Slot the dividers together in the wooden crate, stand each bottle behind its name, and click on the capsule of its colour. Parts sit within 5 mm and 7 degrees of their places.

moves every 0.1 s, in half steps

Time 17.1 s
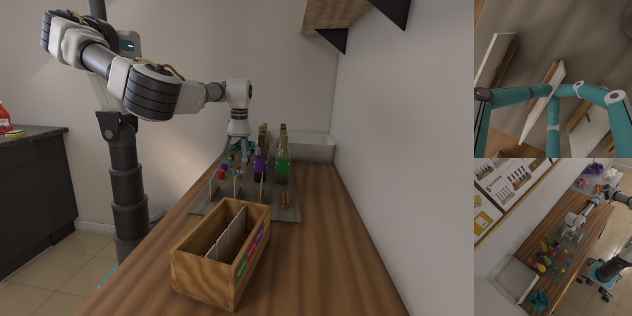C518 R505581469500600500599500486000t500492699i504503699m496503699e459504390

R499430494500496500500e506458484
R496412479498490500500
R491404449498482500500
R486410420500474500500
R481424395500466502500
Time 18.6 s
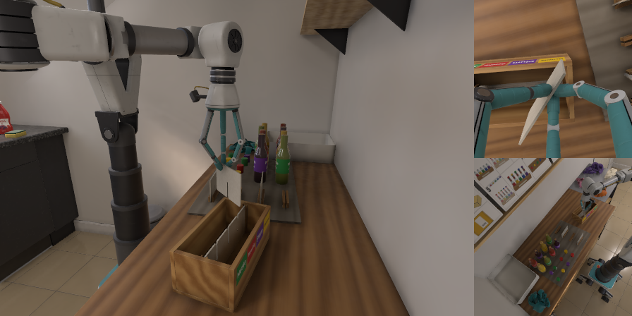C518 R494551405500600500582500558000t500492699i504503699m496503699e418481354

R471492368498460500500
R473496371498464500500
R474498379498470500500
R478502403498478500500
R483506432
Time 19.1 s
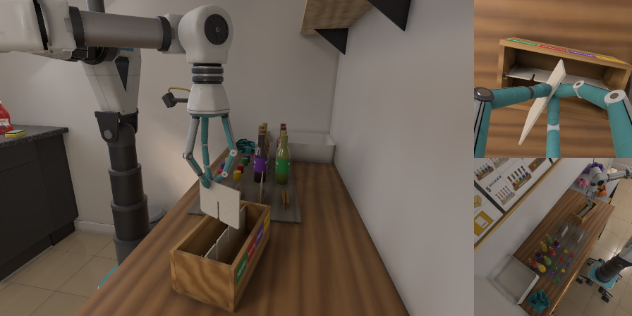C518 R488550378500600500564500577000t500492699i504503699m496503699e401478350

R490506463
hold
hold
hold
hold
R501510506498500500500
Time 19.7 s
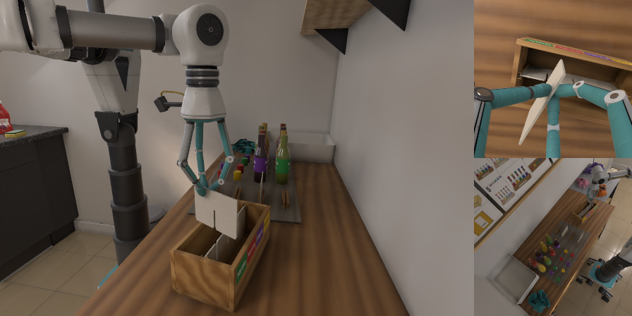C518 R487551373500600500563500578000t500492699i504503699m496503699e398478349

R501524506e502500500
R501534506496500500500
R502534504498498500500
R498532504498496500500
R496530502500492498500
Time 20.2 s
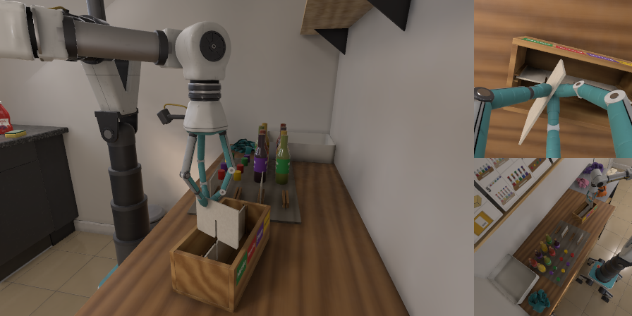C518 R488558373500600498562502578000t500492699i504503699m496503699e400479350

R494528499500482498500
R494530497500474498500
R494534497500468500500
R494534497500468500500
R494530497500470500500
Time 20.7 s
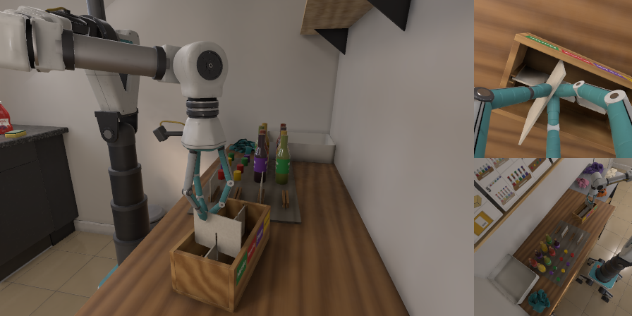C518 R487566372500600499547501588000t500492699i504503699m496503699e398481350

R494528497498476500500
R496536500
R498546502
R500554502
R498552504
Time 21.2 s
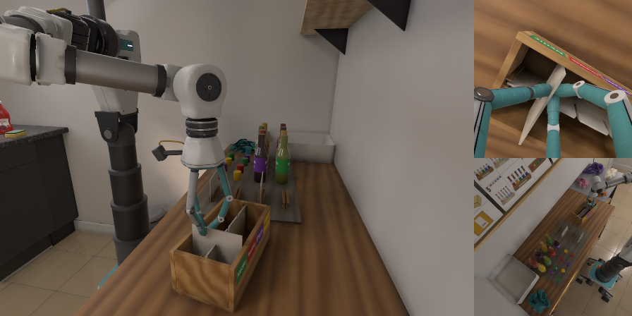C518 R486574371500600498537502593000t500492699i504503699m496503699e399483350

R498542504
R498530504
R500516502
hold
hold
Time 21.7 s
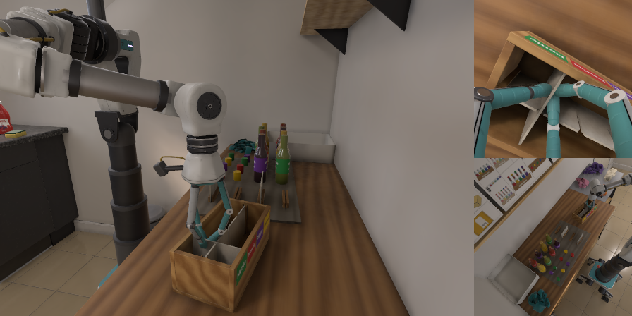C518 R486581371501600498537502593000t500492699i504503699m496503699e400485350

Rt500512496i485491493m515491493
Rt500504499i495497498m505497498
Rt500499500i501500500m499500500
Rt500499500i501500500m499500500
Rt500498500i501501500m499501500
Rt500498500i502501500m498501500
Rt500497500i502501500m498501500
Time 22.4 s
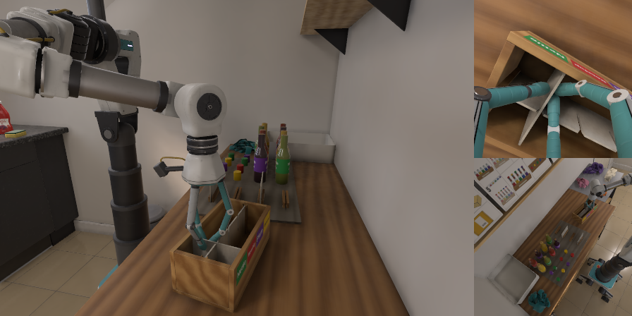C518 R486582371501600498537502593005t500489699i506505699m494505699e400485350

Rt500498500i502501500m497501500
Rt500501500
Ri502501500
R498494504m497501500
R498482504i503501500
R498466504
R500454504i502501500m498501500
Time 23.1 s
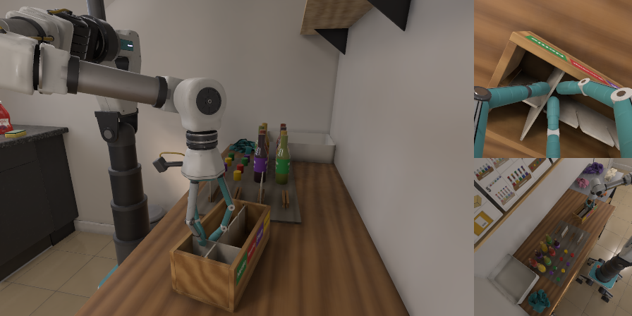C518 R486578371501600498537502593010t500489699i510506699m490506699e399485350

R501450510t500499500
R509458527502504500500
R519464550502510500500t500499500e526494503
R530470580500522500500t500499500
R538470598500532500500
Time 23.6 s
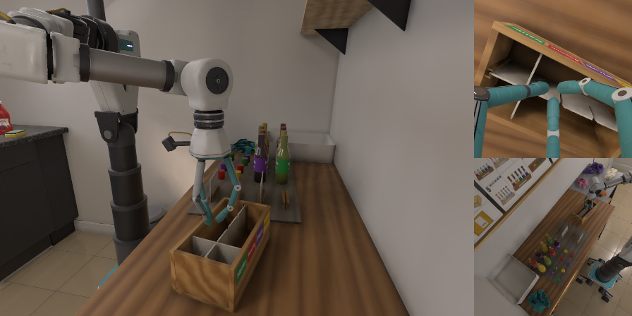C518 R489571378501600499542501591013t500488699i511507699m489507699e403483351

R541472609500538500500
R541474609500542500500
R537480604500544500500
R536484602502544500500e574512528
R532492598502544500500
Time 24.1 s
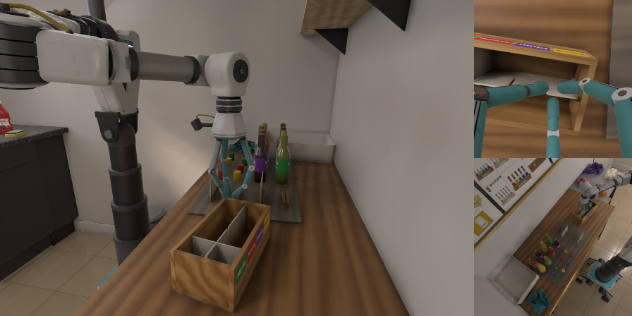C518 R498566401500600498568501573013t500487699i511507699m489507699e419487356

R530498596502544500500
R529506593502544500500
R531510592502544500500
R531512590500544500500
R533510590500544500500
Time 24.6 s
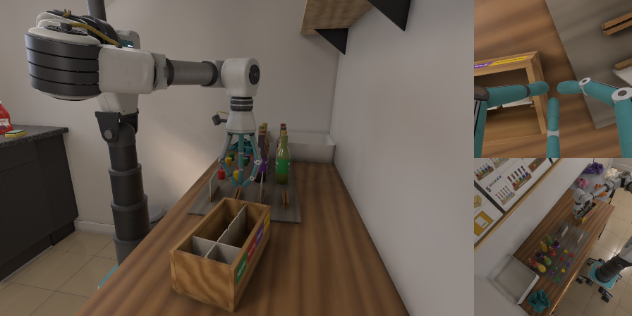C518 R505568421499600499588501547013t500487699i511507699m489507699e435491364

R533506592500544500500e562520547
R537502594500544498500e563516551
R538498596500544498500e564516557
R540498597500544498500e564514561
R544496603500544498500
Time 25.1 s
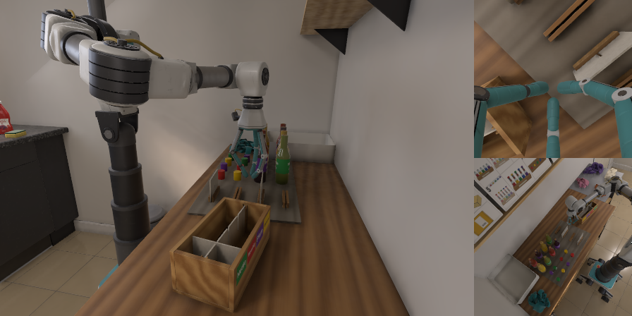C518 R515569443500600499599501512013t500487699i511507699m489507699e450495376

R547494607500544498500
R549494610502540498500
R548496603502534498500
R538500584500524500500
R526504561500514500500
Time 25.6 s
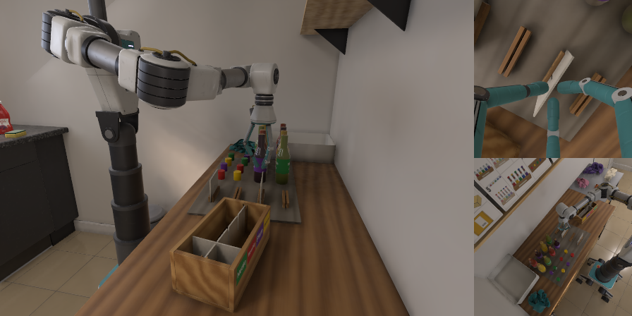C518 R525569464499600500599501487013t500487699i511507699m489507699e464498394

R512504535
hold
hold
hold
R500510502t500496500i503501500m497501500
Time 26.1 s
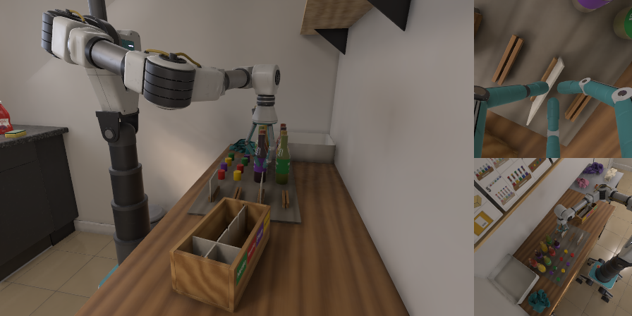C518 R526569466500600500599500485013t500487699i511507699m489507699e466499397

R500524502
R500542502
R500548500e494518501
R498546502e494516501
R498536502
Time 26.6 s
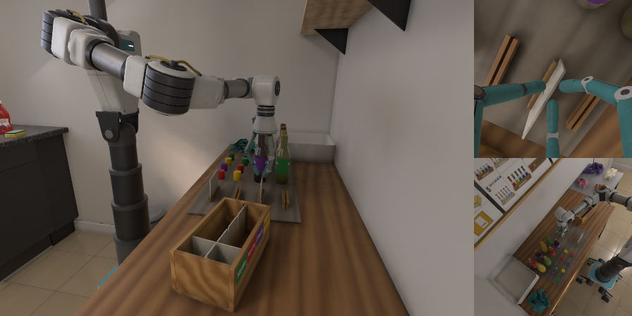C518 R526578466499600500599501485020t500483699i514508699m486508699e465502398

R498522502
hold
hold
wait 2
Rt500504500i496498500m503498500
hold
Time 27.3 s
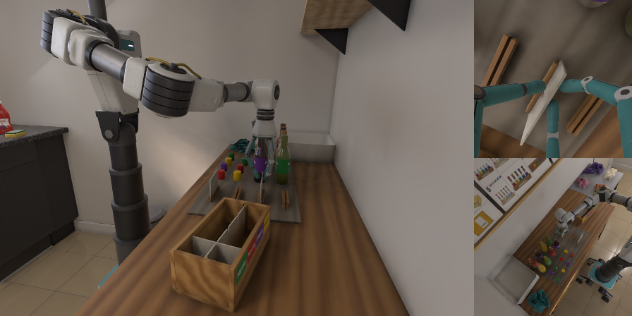C518 R526581466500600500599500485018t500484699i513507699m487507699e464504398

Rt500504500m503498500
Rt500504500i496498500m504498500
Rt500504500
Rt500504500i496498500m504498500
Rt500504500i496497500m504498500
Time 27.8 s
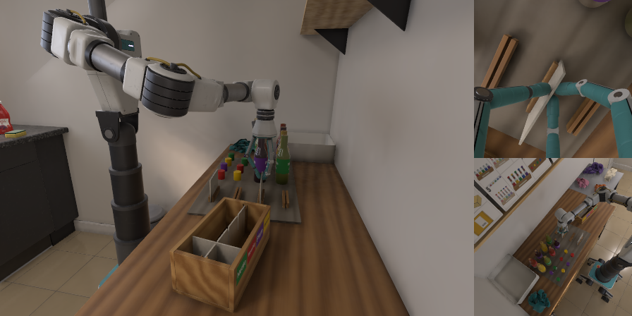C518 R526581466500600500599500485006t500491699i507505699m492505699e464504398

Rt500499500i496497500
Ri496497500m499500500
Rt500508497i493495496m506496497
Rt500515495i486491492m514492493
Rt500518493i481488489m521488490
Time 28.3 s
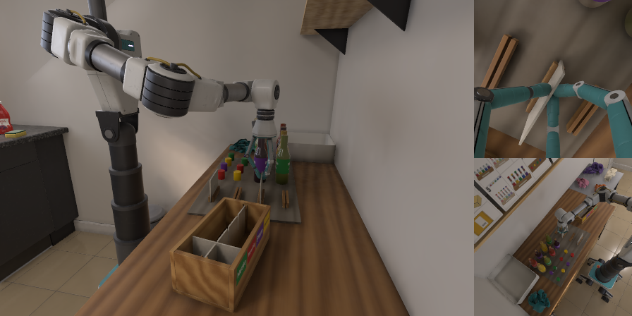C518 R526581466500600500599500485000t500492699i504503699m494504699e464504398

hold
hold
R498480504t500515494i482488491
R498462502
R496452498
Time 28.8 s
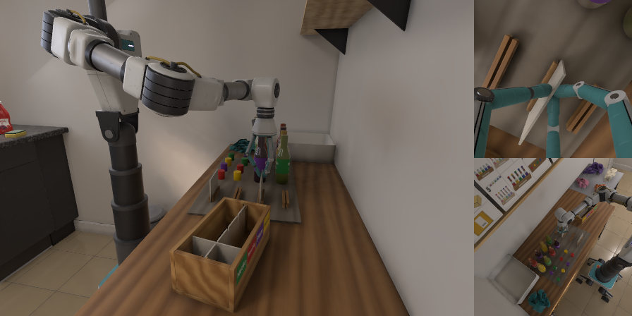C518 R526579466500600500599500485000t500493699i503503699m495503698e465503398

R493452487500498500500
R486446464500490500500
R476438441500480500500
R466428418500470500500
R459426405500462500500e450452416
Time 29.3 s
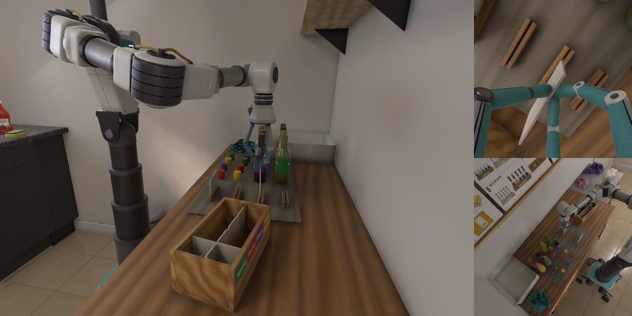C518 R523566457500600500600500495000t500493699i503503699m495503698e461497389

R456428399500456500500e444448416
R456434399498454502500
R454444401498454502500
R452454403500454502500
R450470400500452502500
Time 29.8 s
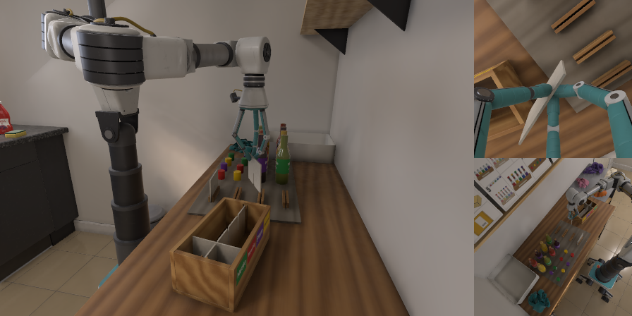C518 R513553435500600500596500528000t500493699i503503699m495503698e447488371

R450482398500452502500
R449490394498452500500
R449494392498454500500
R447494386498454500500
R448492382500454502500
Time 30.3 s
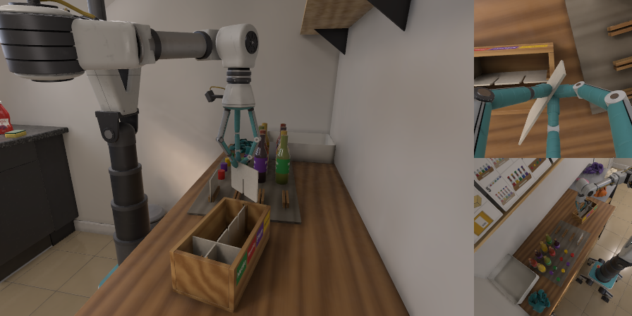C518 R503551411501600500580500560000t500493699i503503699m495503698e427484358

R450492380500458502500e400474457
R453494387500464502500
R463500410498476500500
R472506437498486500500
R483504466
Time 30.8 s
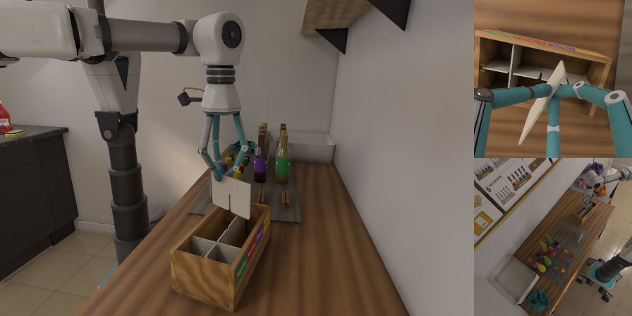C518 R494551388500600500563500577000t500493699i503503699m495503698e410480352

hold
R498498500
hold
hold
R499512506496500500500i483489491
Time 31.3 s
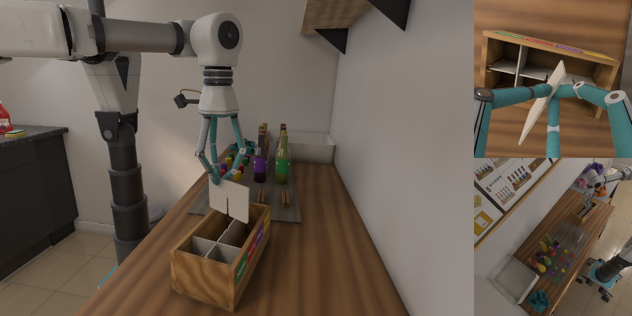C518 R493551386500600500563500578000t500493699i503503699m495503698e408480351

R501526508494500501500
R501536508
R501536506
R498532504498496500500
R496528502500492498500
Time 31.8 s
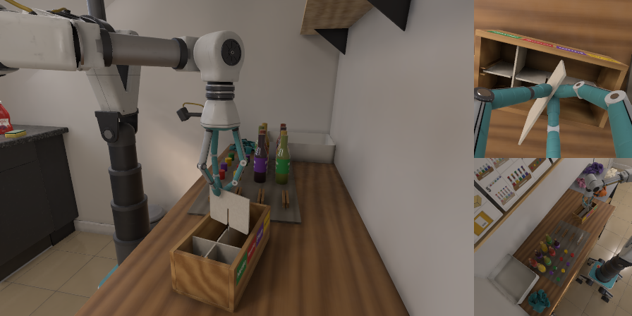C518 R493559387499600497562503579000t500493699i503503699m495503698e410483352

R494528499500482498500
R494530497500474500500
R492534495500468500500
R494534495500466500500
R494532495500468500500
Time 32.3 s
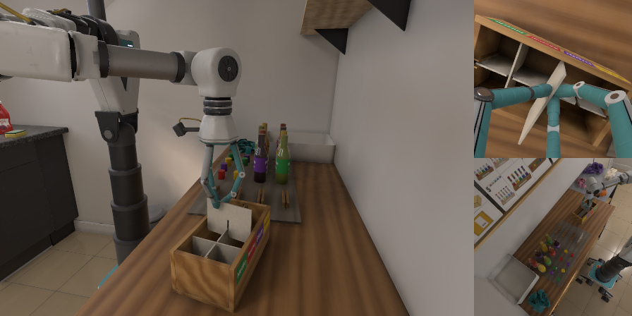C518 R492566386500600498547502588000t500493699i503503699m495503698e409485352

R494528497498474500500
R496534500
R498544502
R498554504500498498500
R500554504t501516494i482488491
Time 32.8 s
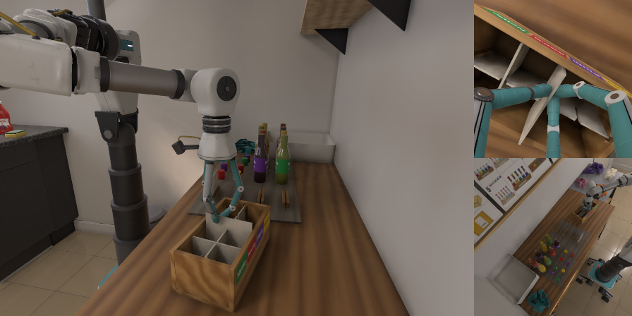C518 R492576385500600497536503593000t500493699i503503699m495503698e408488352

R498544502
R498532502500500500500
R498518502e502500500
hold
Rm518489491
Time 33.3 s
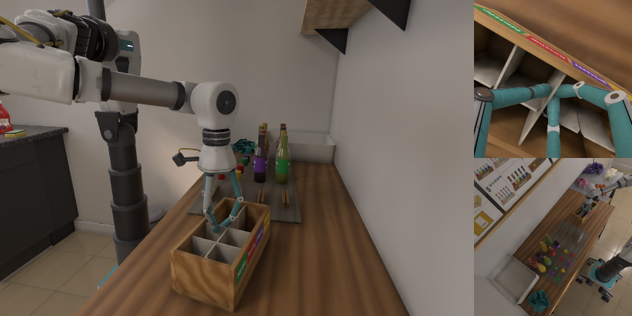C518 R492581385500600497536503593000t500493699i503503699m495504698e409489353

hold
hold
R500498502
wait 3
Rt500510496i489492494m511493495
Rt500502499i498499499m502499499
Rt500499500i501500500m499500500
Rt500499500i501500500m499500500
Rt500498500i501500500m498500500
Rt500498500i502501500m498501500
Rt500497500i503501500m498501500
Rt500498500i502501500m498501500
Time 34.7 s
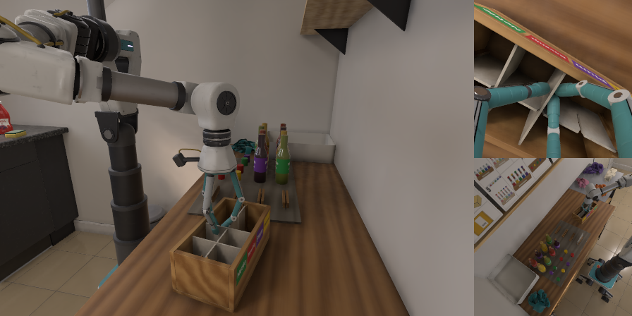C518 R492581385500600497536502593007t500489699i507506699m493505698e409489353

Rt500501500m498501500
Rm497501500
R498490502t500501500
R498476504m497502501
R498462504m498501501
R497454508t500499500i503501500
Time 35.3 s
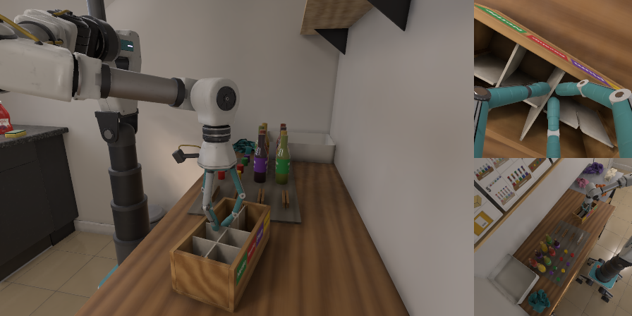C518 R492578385500600497536502593009t500489699i508506699m490507699e409488352

R496454520500502500500t500498500
R495462546500510500500i503501500
R495470572500522500500t500499501m499500501
R492474596500534500500
R491476606500540500500
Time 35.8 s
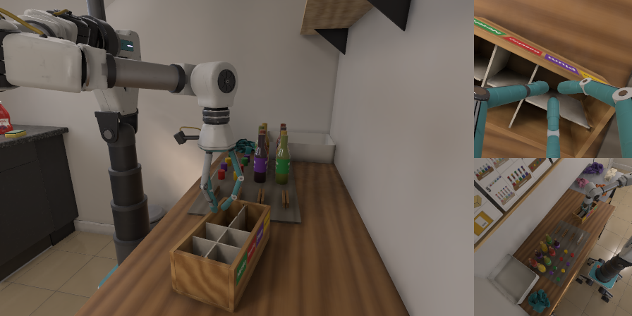C518 R491572393500600497543502590014t500487699i511507699m489507700e412488353

R489476607502544500500
R490478601502546500500e543510516
R490480595502548500500e543506516
R491482592502548500500
R491484590502546500500
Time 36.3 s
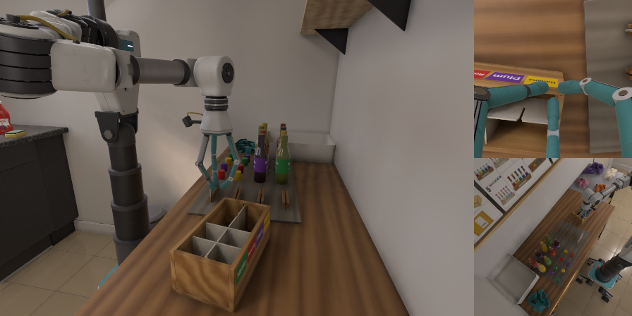C518 R490567415500600498571502571014t500487700i511507699m488507700e422490357

R493484588502546500500
R493486588502546500500
R491490588500548500500
R491496588500548500500
R491500590500548500500
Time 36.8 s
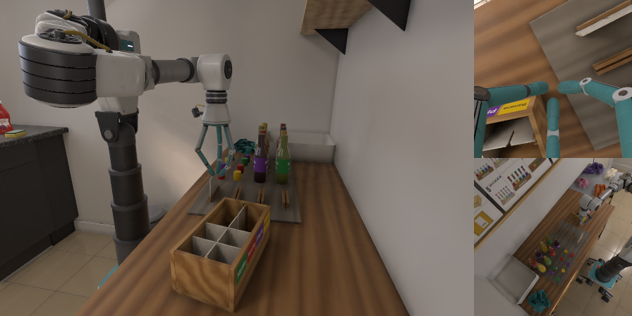C518 R488565435499600499592501538014t500487700i511507699m488507700e433495364

R491502592502546500500
R488504595502546498500
R488506599502546498500
R487508605500546498500e555532556
R487510609500544500500e559530566
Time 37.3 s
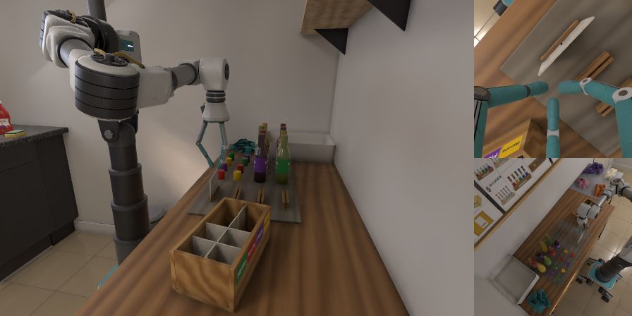C518 R486566456500600500600500505014t500487700i511507699m488507700e446502375

R487512605500538500500
R489516587500528500500
R492516559
R495510532
R497504514502502498500
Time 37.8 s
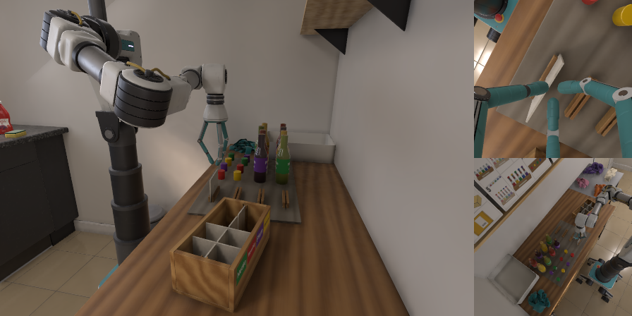C518 R484569472500600499599500486014t500487700i511507699m488507700e455507387

hold
hold
R498498502500500500500
Rt500498500i501500501m499500500
R498508502t500497500i503501501m497501500
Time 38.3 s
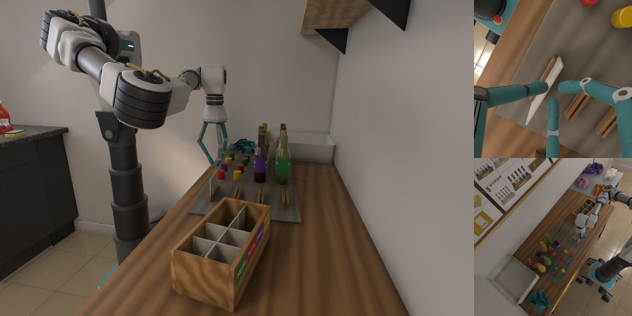C518 R484570473500600500599500485016t500486700i512507700m488507700e454508387

R498520502
R498538502i502501500
R498548500
R498546500
R498538502
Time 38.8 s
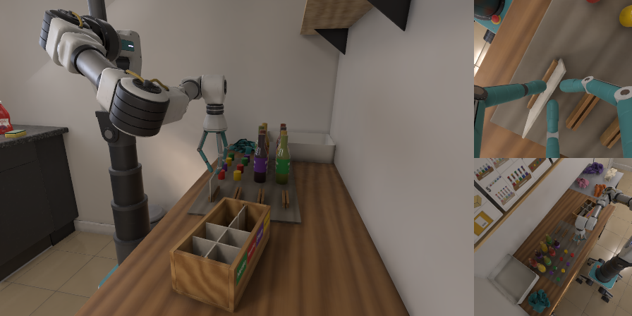C518 R484578472500600500599500485020t500484700i514508700m485508700e452512387

R498524502
hold
hold
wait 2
Rt500505500i495497500m505498500
Rt500506500m505497500
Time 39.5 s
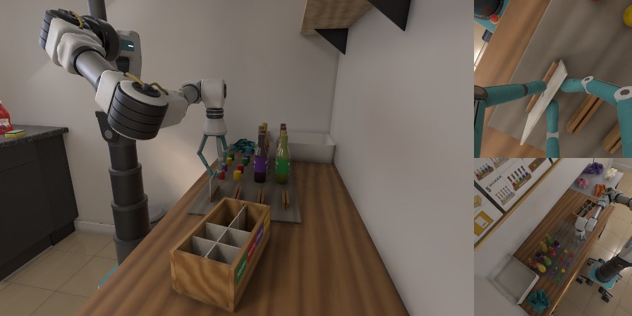C518 R484581472500600500599500485018t500485700i513508700m486508700e452513387

Rt500506500i495497500m505497500
Rt500506500i495497500m505497500
Rt500506500i495497500m505497500
Rt500501499i495497499m501499499
Rt500504498i496497498m504497498
